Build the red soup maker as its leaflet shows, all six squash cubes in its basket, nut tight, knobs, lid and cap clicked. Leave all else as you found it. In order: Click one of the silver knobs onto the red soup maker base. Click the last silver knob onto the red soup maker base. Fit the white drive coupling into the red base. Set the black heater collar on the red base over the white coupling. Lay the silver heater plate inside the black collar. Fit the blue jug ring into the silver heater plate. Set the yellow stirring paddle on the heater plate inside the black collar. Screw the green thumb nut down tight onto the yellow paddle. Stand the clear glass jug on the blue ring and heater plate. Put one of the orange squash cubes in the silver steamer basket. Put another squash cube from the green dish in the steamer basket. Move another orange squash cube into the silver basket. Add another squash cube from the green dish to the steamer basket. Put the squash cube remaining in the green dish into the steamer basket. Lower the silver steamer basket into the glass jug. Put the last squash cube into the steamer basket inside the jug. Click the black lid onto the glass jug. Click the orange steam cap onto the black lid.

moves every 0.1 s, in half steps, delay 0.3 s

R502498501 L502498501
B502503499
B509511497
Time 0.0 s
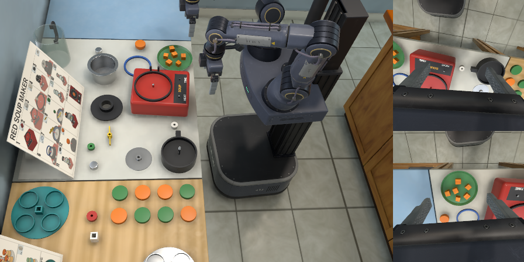C557 R513776561500600500514500401110e567700615 L531765479500600500514500401110e606693463

B517521495
B526531492
L500502493 B532539490
R501500496 B537544488
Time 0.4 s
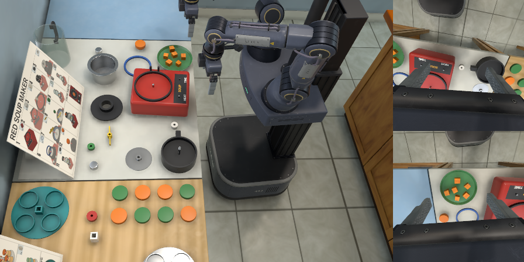C557 R512776559500600500513500401110e566700613 L529764477500600500514500401110e605693461

B539547487
B540549487
B538547488
B534542489
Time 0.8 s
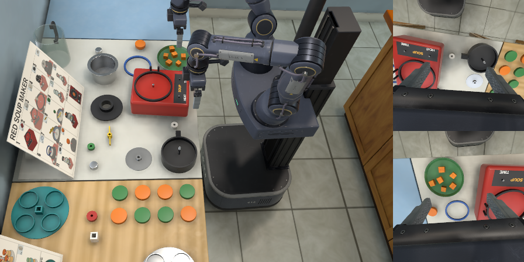C557 R500776543500600500510500401110e557700597 L515764461500600500510500401110e592693444

B530536491
B522526493
B514517495
hold
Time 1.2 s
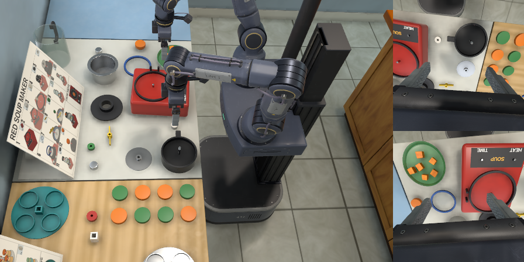C557 R487776525500600500507500400110e546700578 L499765443500600500507500400110e575693423

hold
hold
hold
hold
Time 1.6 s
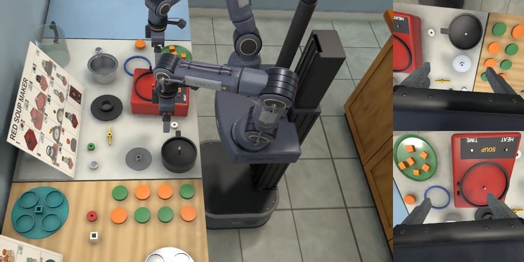C557 R483776521500600500506500400110e542699570 L494764438500600500506500400110e568693415

hold
hold
R502496501 L500498500
R500480507 L490490497
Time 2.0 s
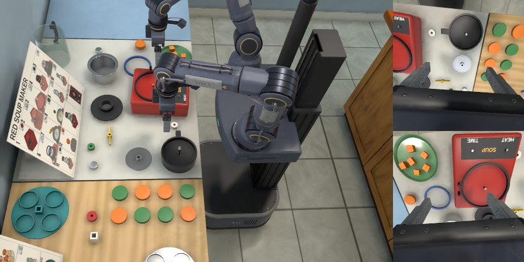C557 R483776521500600500506500400110e541700570 L494765438500600500506500400110e568693415

R496462519 L476486492500500500460
R486456545 L452500487500502500460
R477464570 L432524481500502500460
R469480587 L417542477500502500460
R467496593 L415550476499504502462
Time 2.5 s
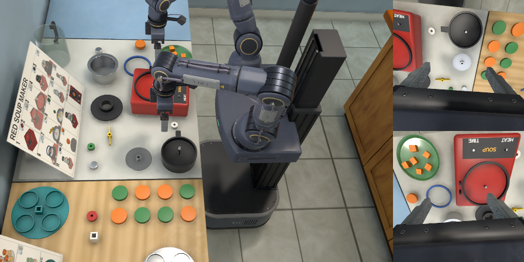C557 R482772523500600500506500400110e543699570 L491763437500600500506500400110e566693416

R471514588 L415556476499504502500
R476528575 L415558476
R485536546 L418560476500504503500
R493534522 L418564476
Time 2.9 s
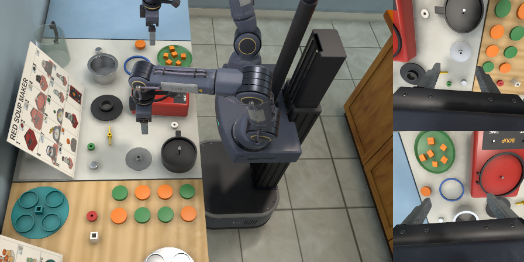C557 R475768542500600500506500400110e546699574 L472772432501600500503500400059e545699419

R501520506 L421562475500504500500
L420566477500504500500
L423566479500504503500
L426568479
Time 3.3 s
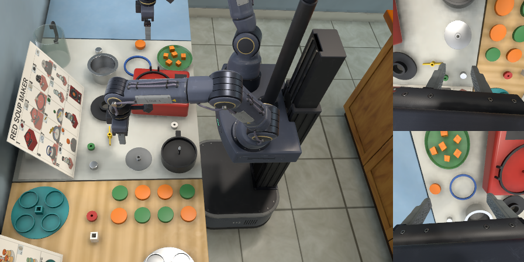C557 R472774551500600500506500400110e545701576 L456784427500600500501500400050e532706420

L432570481499504502500
L443568482
R503500500 L463558490
L482542494
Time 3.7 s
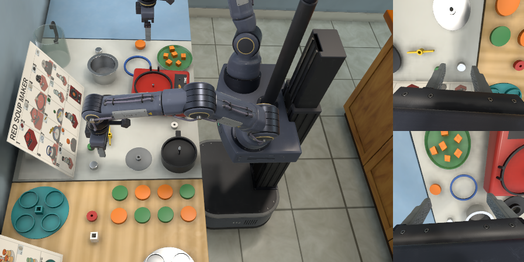C557 R472775551500600500506500400110e545701576 L437800422501600500498500400050e512726421

L494520498
hold
L502498501
hold
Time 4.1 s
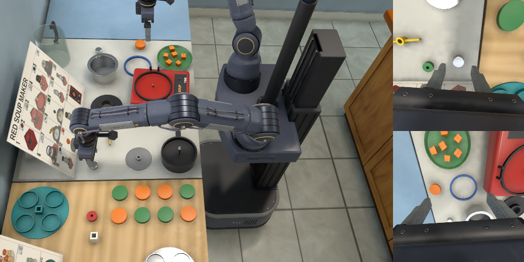C557 R472775551500600500506500400110e545701576 L430812420501600500497500400050e506735422

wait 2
R503498500 L503498500
R503496500 L504496498
hold
L503498500
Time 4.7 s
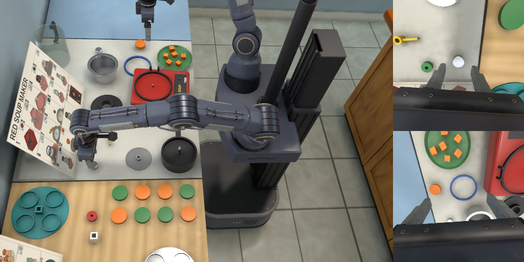C557 R472775551500600500506500400110e545701576 L430812420500600500497500400050e506734422

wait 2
L502518501
L502536501
R503500500 L502544501
L500540500
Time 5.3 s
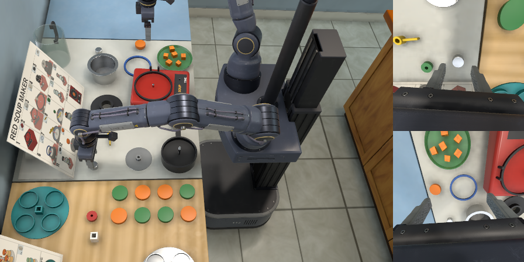C557 R472775551500600500506500400110e545701576 L430812420500600500497500400050e506735422

L503538500
L503530500
L503516500
hold
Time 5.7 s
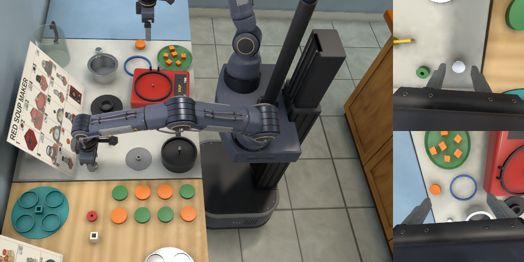C557 R472775551500600500506500400110e545701576 L430820420501600500497500400050e504738421

hold
L502498501502500501460
L502498501502500501460
L503498500500500500460
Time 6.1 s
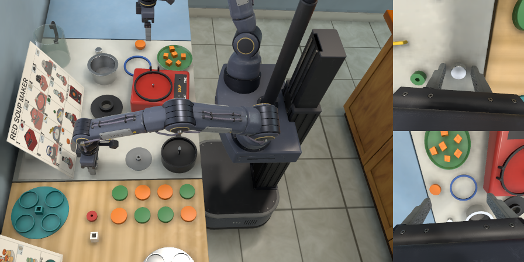C557 R472775551500600500506500400110e545701576 L430825420500600500497500400050e504739421

hold
hold
L503500500500500500466
hold
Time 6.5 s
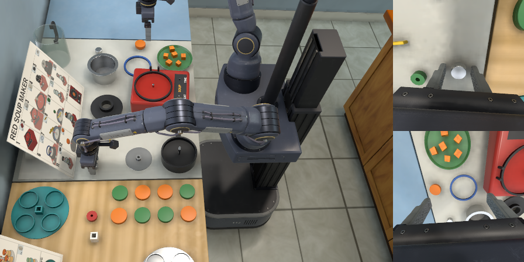C557 R472775551500600500506500400110e545701576 L430825420500600500497500400042e504739421

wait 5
L503478502
L510458507
L531442526
L554444545
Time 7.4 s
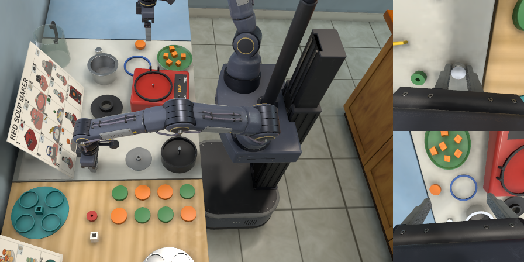C557 R472775551500600500506500400110e545701576 L430824420500600500497500400029e504739421

L568446559
L575454564
L579460567
L579464567
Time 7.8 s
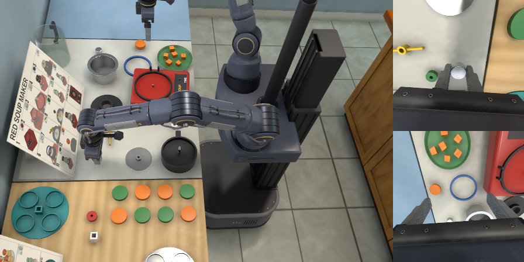C557 R472775551500600500506500400110e545701576 L437813427500600500497500400029e512724423

L580466570
L581468571
L583470570
L583470570
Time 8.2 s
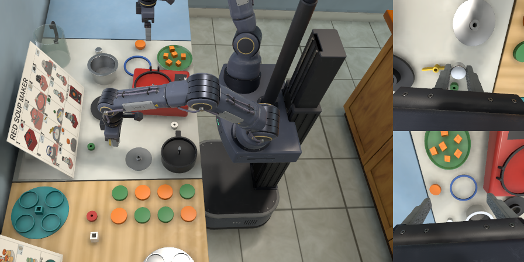C557 R472775551500600500506500400110e545701576 L453805441500600500497500400029e524710427

L581472569
L580474570
L581476571
L581476571
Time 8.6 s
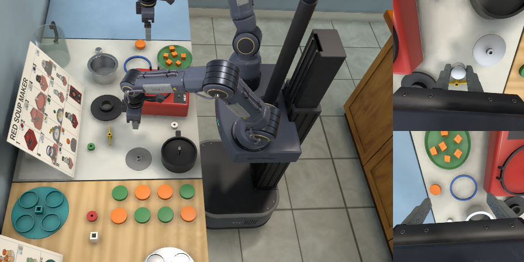C557 R472775551500600500506500400110e545701576 L469800455500600500497500400029e533703429

L583480573
L583484570
L579490567
L575498564
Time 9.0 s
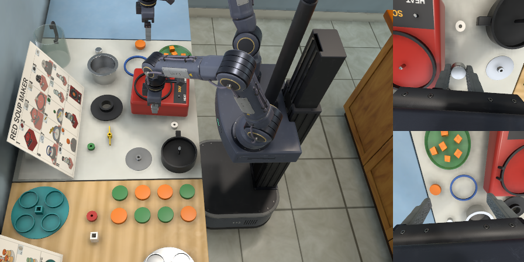C557 R472775551500600500506500400110e545701576 L487794472500600500497500400029e544696433

L554512545
L531520526
L514516511
hold
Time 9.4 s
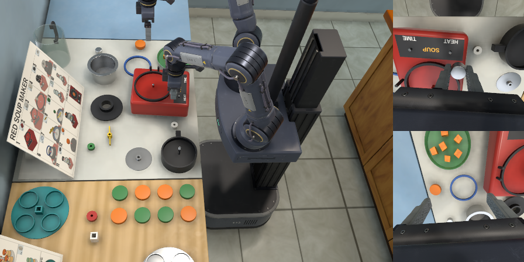C557 R472775551500600500506500400110e545701576 L502793485500600500497500400029e548694436

hold
hold
hold
hold
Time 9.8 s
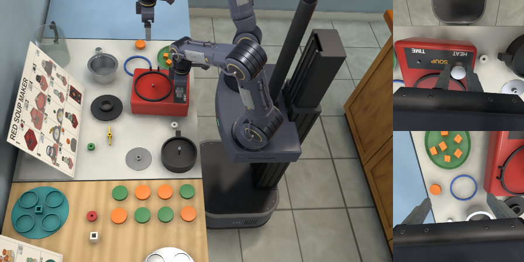C557 R472775551500600500506500400110e545701576 L506796489500600500497500400029e548694438

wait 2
L502512497
L504524495
L502526497
L503518500
L503508500
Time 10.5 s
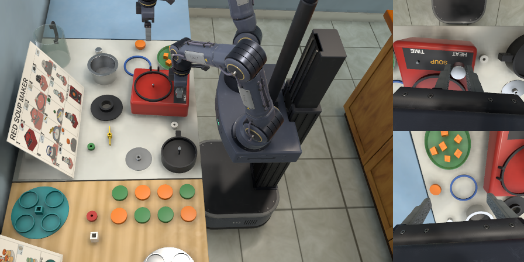C557 R472775551500600500506500400110e545701576 L506798488500600500497500400029e547695439

hold
hold
hold
L501504498
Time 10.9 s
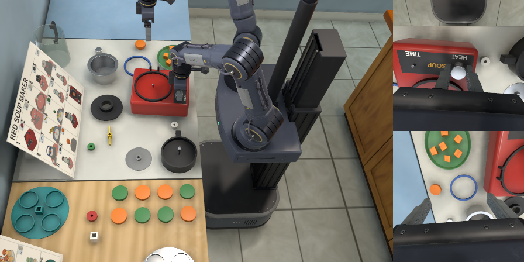C557 R472775551500600500506500400110e545701576 L506801488500600500497500400029e546695440

L501510498
L501514498
L502516497
L502516497
L502516497
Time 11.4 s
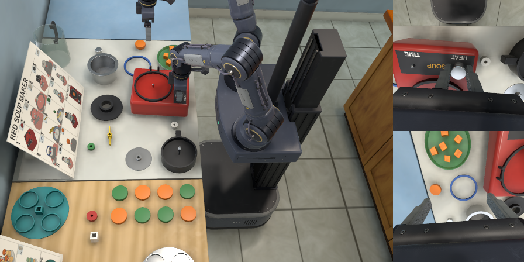C557 R472775551500600500506500400110e545701576 L506802488500600500497500400029e545695440

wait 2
L502504497
L502496497
L502494497
hold
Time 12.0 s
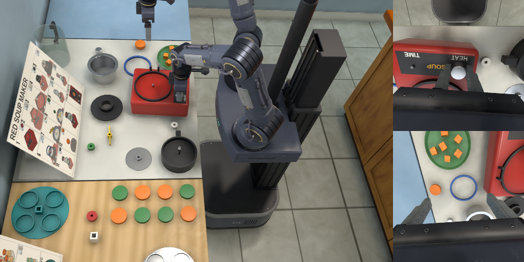C557 R472775551500600500506500400110e544701576 L506802488500600500497500400029e545695440

hold
hold
L501494498500500500512
hold
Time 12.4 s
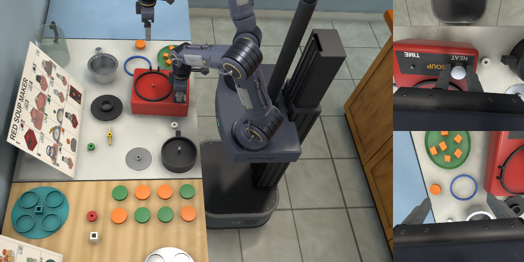C557 R472775551500600500506500400110e545701576 L506802488500600500497500400029e545695440

hold
hold
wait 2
R500496500500500500460 L504496498
R490488500500500500460 L504478498
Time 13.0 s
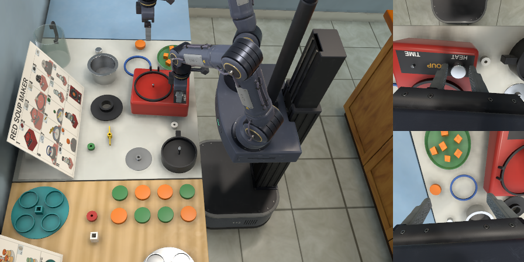C557 R472775551500600500506500400110e545701576 L506801488500600500497500400041e546695440

R476482505500500503460 L500458497
R452494511499498504500 L486442489
R430516517499498504500 L469436474
R416536519501496506460e430542510 L448446459
